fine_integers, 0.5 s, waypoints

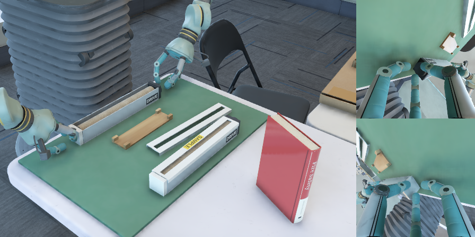R 431 -437 42, 7 68 -73, -90 -27 -34, 26, tips 0 -21 146, 18 12 147, -17 11 147. L 474 -46 43, -7 -68 -73, 82 -46 35, 25, tips 0 21 146, 17 -11 147, -17 -11 147. Camera 1152 -1029 727, -44 69 -57, 83 55 2
43116,-43735,4183,-20453,13305,4298,2551,0,-2098,14602,1760,1152,14719,-1695,1107,14670,47404,-4569,4279,21930,11122,-5241,2467,0,2059,14581,1709,-1077,14704,-1673,-1136,14711

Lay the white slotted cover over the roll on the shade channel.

43094,-44155,4527,-20452,13301,4305,2253,0,-1925,14646,1625,942,14619,-1684,1003,14669,47410,-4206,4611,21891,11259,-5257,2220,0,1888,14671,1626,-963,14707,-1671,-1036,14712
